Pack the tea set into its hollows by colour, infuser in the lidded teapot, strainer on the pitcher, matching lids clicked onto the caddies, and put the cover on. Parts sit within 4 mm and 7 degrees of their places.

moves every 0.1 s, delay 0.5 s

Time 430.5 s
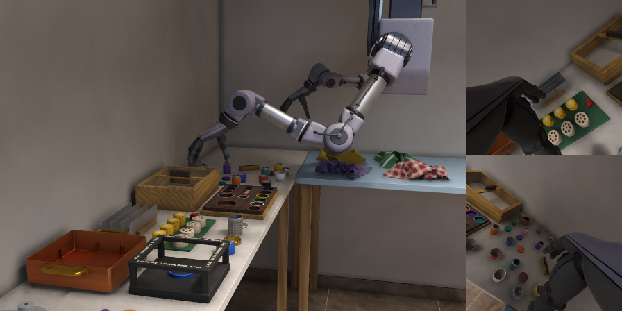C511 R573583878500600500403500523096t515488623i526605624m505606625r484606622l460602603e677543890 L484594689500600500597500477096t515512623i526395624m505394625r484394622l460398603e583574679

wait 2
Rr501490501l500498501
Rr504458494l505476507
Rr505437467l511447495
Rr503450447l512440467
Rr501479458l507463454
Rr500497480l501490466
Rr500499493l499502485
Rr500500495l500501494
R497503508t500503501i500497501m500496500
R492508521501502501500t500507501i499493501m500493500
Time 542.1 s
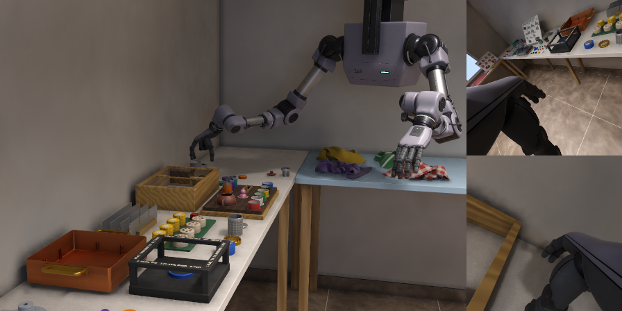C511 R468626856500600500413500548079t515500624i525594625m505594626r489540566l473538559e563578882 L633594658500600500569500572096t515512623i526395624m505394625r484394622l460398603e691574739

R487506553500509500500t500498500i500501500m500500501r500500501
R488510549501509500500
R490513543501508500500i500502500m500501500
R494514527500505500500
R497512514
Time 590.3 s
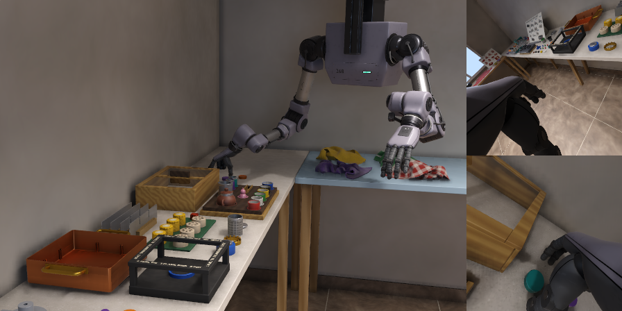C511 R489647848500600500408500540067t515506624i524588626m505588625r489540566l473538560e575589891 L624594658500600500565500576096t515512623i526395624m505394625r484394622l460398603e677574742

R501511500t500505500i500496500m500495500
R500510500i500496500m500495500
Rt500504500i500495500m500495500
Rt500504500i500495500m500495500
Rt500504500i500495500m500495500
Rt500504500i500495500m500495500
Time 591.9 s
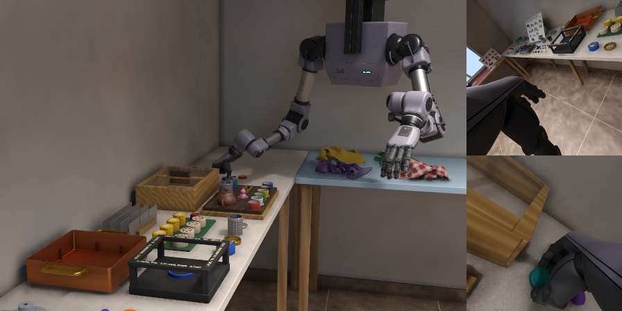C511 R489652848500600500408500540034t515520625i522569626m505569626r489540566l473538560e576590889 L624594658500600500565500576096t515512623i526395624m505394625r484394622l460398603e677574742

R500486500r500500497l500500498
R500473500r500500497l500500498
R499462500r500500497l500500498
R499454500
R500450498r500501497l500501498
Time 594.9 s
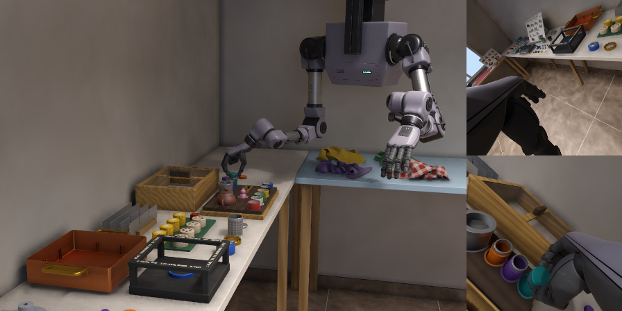C511 R503634814488599500401488506030t515523624i522568625m505568625r488543555l472540551e594593867 L624594658500600500565500576096t515512623i526395624m505394625r484394622l460398603e677574742

R500502499499500495500
R501502500
R501502500
hold
hold
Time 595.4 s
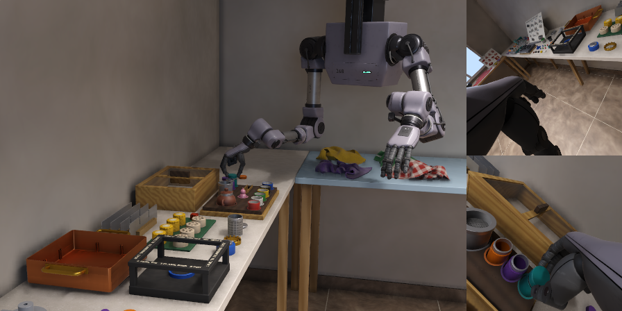C511 R502635814497600500400497506030t516523624i522569625m505567625r488543555l472540551e589593866 L624594658500600500565500576096t515512623i526395624m505394625r484394622l460398603e677574742

Rt503537486
hold
R501502500
R501505500
R502506500
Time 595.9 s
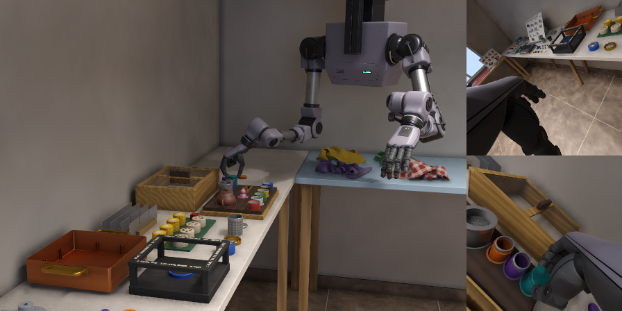C511 R502636814500600499400500506030t516523624i522569625m505567625r488543555l472540551e588593866 L624594658500600500565500576096t515512623i526395624m505394625r484394622l460398603e677574742

R503508500
R503510500
R504510500
R504510501
R501500500
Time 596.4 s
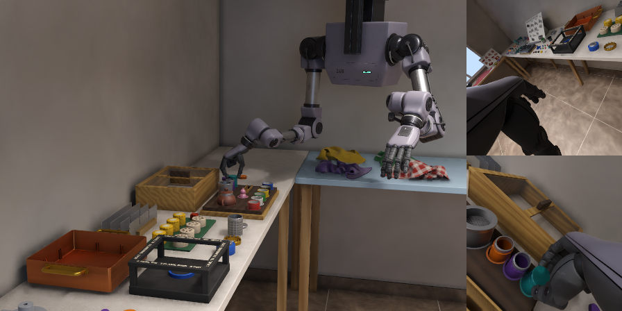C511 R502636814499600499400499506030t516523624i522568625m505567625r488543555l472540551e589593866 L624594658500600500565500576096t515512623i526395624m505394625r484394622l460398603e677574742

R501500501
hold
hold
hold
hold
Rt502522494i499489497m500490496
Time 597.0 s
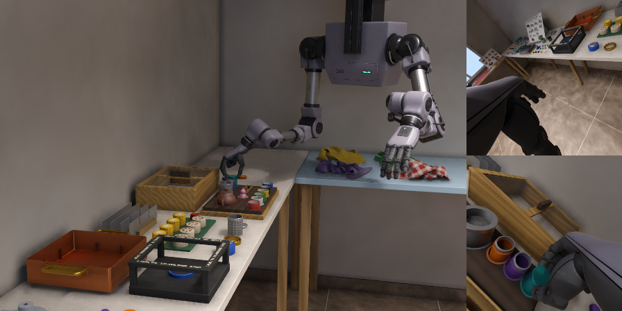C511 R502636814499600499400500506030t515523624i522568625m505567625r488543555l472540551e588593866 L624594658500600500565500576096t515512623i526395624m505394625r484394622l460398603e677575742

R501501501t500502500i500499500m500499500
Rt500499500i500501500m500501500
hold
Rt500500499i500501500m500501500
hold
Rt500496500i500504500m500504500
R500499500t500493500i501509500m500509500r500498505l500498504
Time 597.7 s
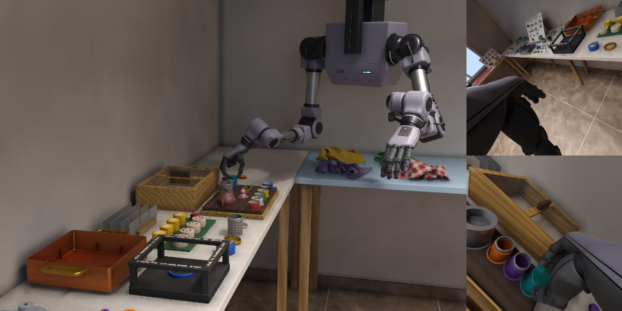C511 R502636814499600499400500506034t515520624i523570625m505569625r488543555l472540551e588593866 L624594658500600500565500576096t515512623i526395624m505394625r484394622l460398603e677574742

R500493500t500492500i501511500m500511500r500497506l500499504
R499485499t500495500i501507500r500498507l500499504
R499471499t500498500i500502500m500503500r500500506l500499505
R500460502
R499461511t500501500l500499503
R497470523r500500501
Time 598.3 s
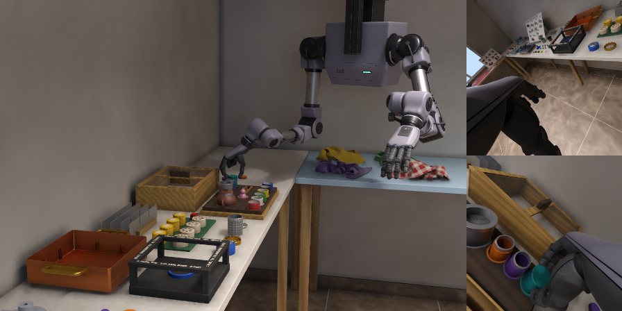C511 R502636814500600500400500506046t515515624i523577625m505576625r488541558l473539553e589593867 L624594658500600500565500576096t515512623i526395624m505394625r484394622l460398603e677574742

R494491537l500500501
R493509547
R494521551
R494524550
R493525549
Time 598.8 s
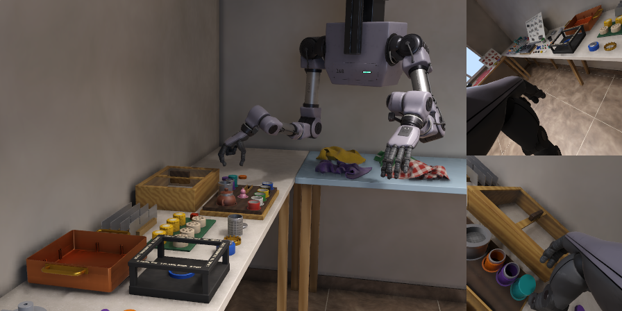C511 R502620817499600499400500506054t515512624i524581625m505581625r489540565l473538559e585593869 L624594658500600500565500576096t515512623i526395624m505394625r484394622l460398603e677574742

R493526550
R494527549
R494528547
R494529543
R495528537
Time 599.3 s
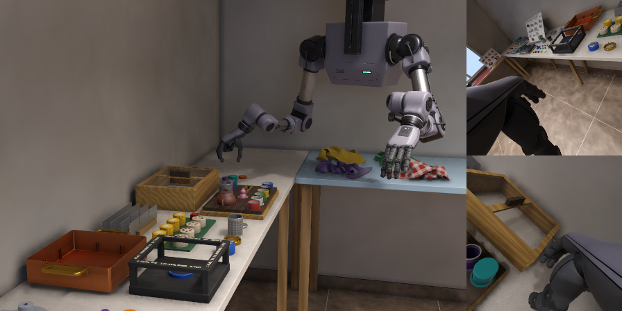C511 R498628843500600499400500506053t515513624i524581625m505581625r489540566l473538559e578585903 L624594658500600500565500576096t515512623i526395624m505394625r484394622l460398603e677574742

R497524524
R499517511
R500509503
hold
hold
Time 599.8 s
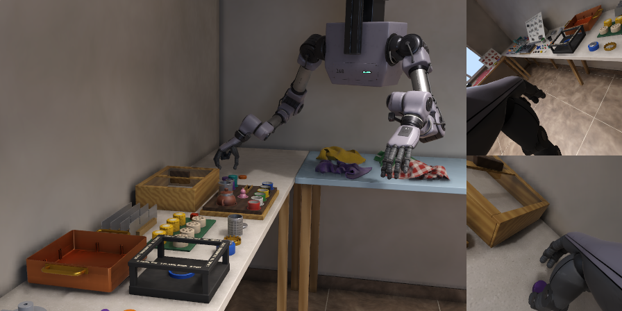C511 R495642867500600499400500506053t515513624i524581625m505581625r489540566l473538559e573571924 L624594658500600500565500576096t515512623i526395624m505394625r484394622l460398603e677574742

hold
R499506499t500502500i500498500m500499500
R499511499t500505500i500495500m500495500
R499513499
R500510500t500504500i500495500m500495500
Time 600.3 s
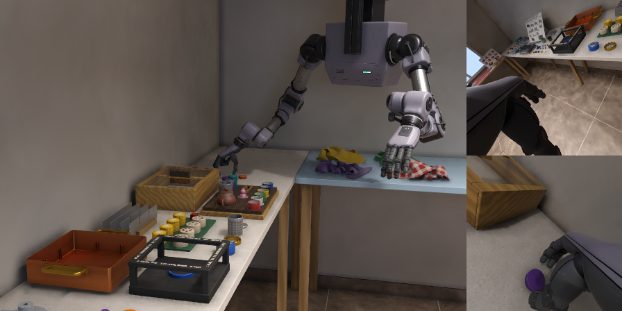C511 R495647870500600499400500506053t515513624i524581625m505581625r489540566l473538559e574571924 L624594658500600500565500576096t515512623i526395624m505394625r484394622l460398603e677574742

Rt500504500i500495500m500495500
R500502500i500495500m500495500
Rt500503500i499495500m500495500
Rt500503500i499495500m500495500
Rt500503500i499494500m500495500
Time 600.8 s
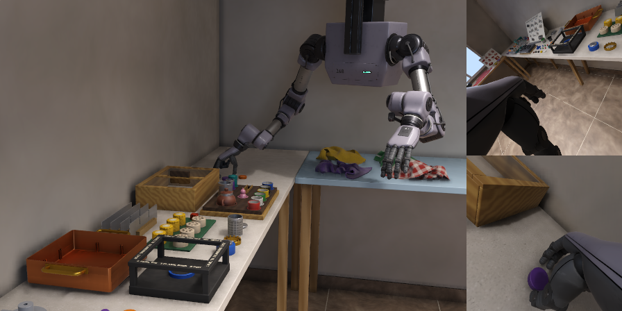C511 R494652870500600499400500506043t515517624i523576625m505576625r489540566l473538559e576574921 L624594658500600500565500576096t515512623i526395624m505394625r484394622l460398603e677574742

R501501500501500499500t500499500i499494500m500501500
Rt500501500i500498499m500499499
Rt501516497i499492497m500493497r500500499l500500499
Rt502530491i499486495m500486495r500500497l500500497
Rt504538486i498481494m500482493
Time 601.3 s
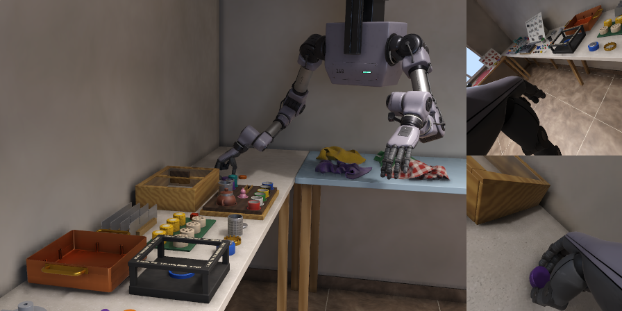C511 R494652870499600499400499506034t515520624i523570626m505569625r489540566l473538559e576574920 L624594658500600500565500576096t515512623i526395624m505394625r484394622l460398603e677574742

R500499501r500500497l500500498
R500494501r500500497l500500498
R500486500l500500498
R499473497i498481494r500500497l500500498
R500464491
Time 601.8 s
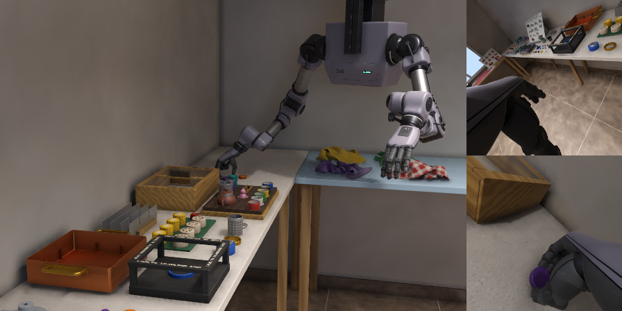C511 R494652870500600500400500506031t515522624i522568625m505568624r489540563l473538557e576575920 L624594658500600500565500576096t515512623i526395624m505394625r484394622l460398603e677574742

R501463478m500482493r500501497l500501498
R503467464
R503472453
R503476450r500501499l500501498
R503478450
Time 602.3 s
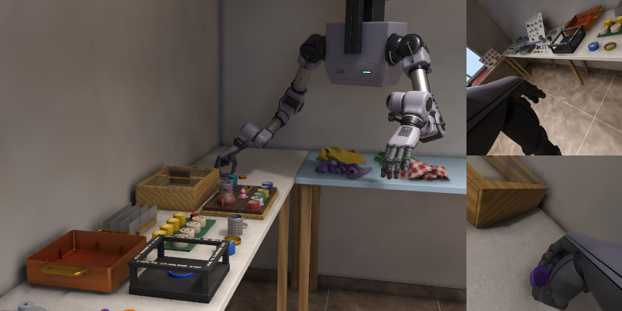C511 R494642868500600500400500506030t515523624i522568625m505568625r489540559l473538554e572569925 L624594658500600500565500576096t515512623i526395624m505394625r484394622l460398603e677574742

R504478450
R504479451
R503480450
R503480450
R503480450
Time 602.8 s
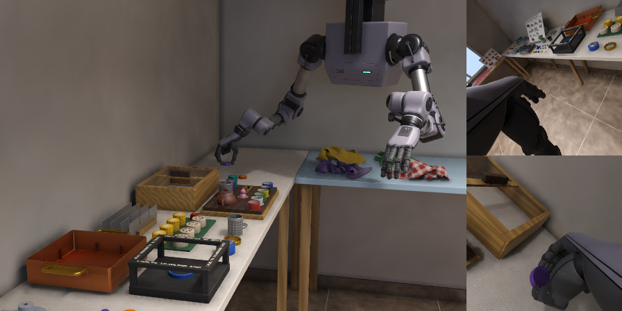C511 R496628849500600500400500506030t515523624i522568625m505568625r488542557l472539552e575583906 L624594658500600500565500576096t515512623i526395624m505394625r484394622l460398603e677574742

R503483449
R503489451
R503508461
R502529476
R501543491
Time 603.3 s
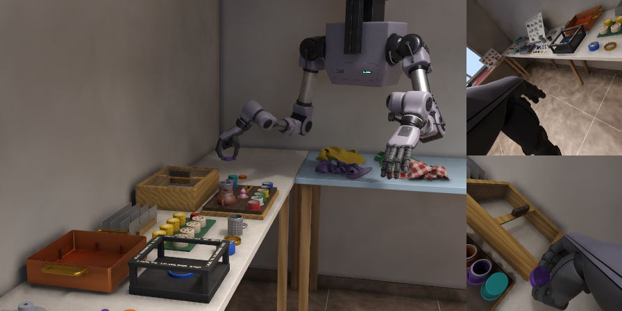C511 R497617823500600500400500506030t515523624i522568625m505568625r488542557l472539551e580593870 L624594658500600500565500576096t515512623i526395624m505394625r484394622l460398603e677574742

R500543498
R500535501
R500520501
R500510501
hold
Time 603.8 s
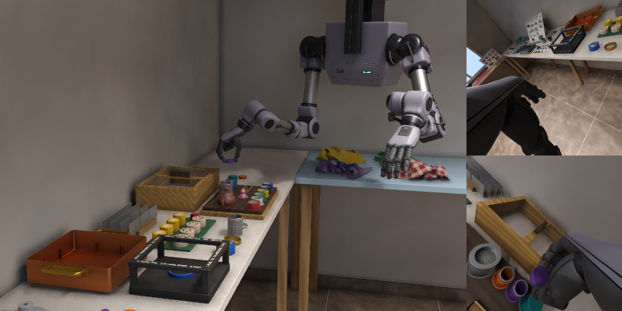C511 R499623803500600501400500506030t515523624i522568625m505568625r488542557l472539551e584592853 L624594658500600500565500576096t515512623i526395624m505394625r484394622l460398603e677574742

hold
hold
R501500500500500502500
R502500501500500505500
R504501501500500508500
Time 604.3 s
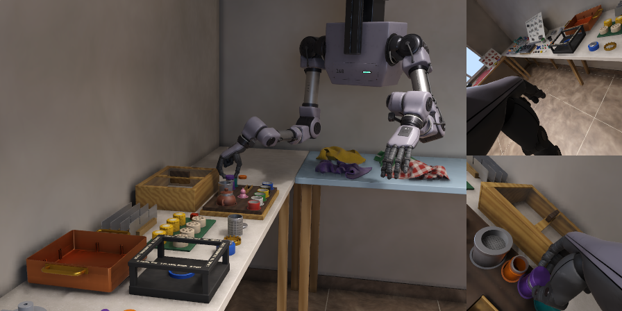C511 R499634803500600500400500506030t515523624i522568625m505568625r488542557l472539551e585592855 L624594658500600500565500576096t515512623i526395624m505394625r484394622l460398603e677574742

R504502500500500509500
R502503500500500507500
R498502500
R496501500500500499500
R496501500500500495500
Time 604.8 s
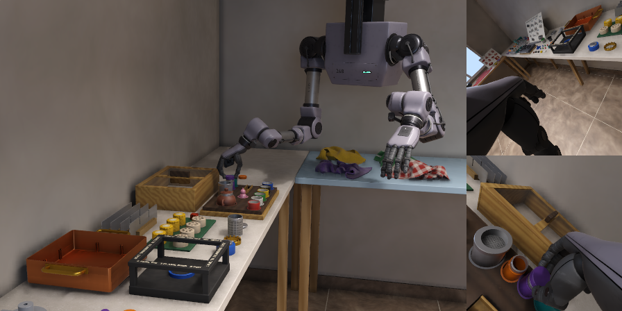C511 R499634803492600500400492506030t515523624i522568625m505568625r488542557l472539551e588593856 L624594658500600500565500576096t515512623i526395624m505394625r484394622l460398603e677574742

R498502500500500492500
R499502500500500492500
R500503500500500493500
R500503500
R500502500
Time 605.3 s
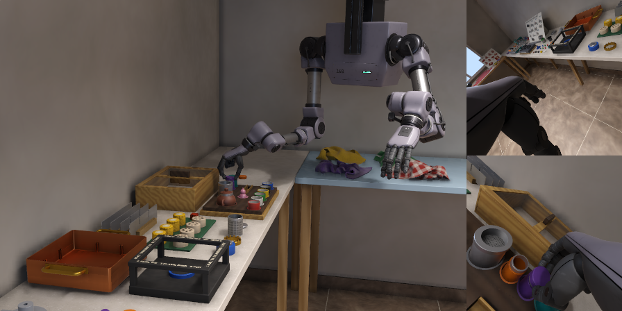C511 R499635803492600500401492506030t515523624i522568625m505568625r488542557l472539551e588593856 L624594658500600500565500576096t515512623i526395624m505394625r484394622l460398603e677574742

hold
hold
R500502500t503519495i499490498m500490497
Rt500501500i500499500m500499500
R500502501t500499500i500501500m500501500
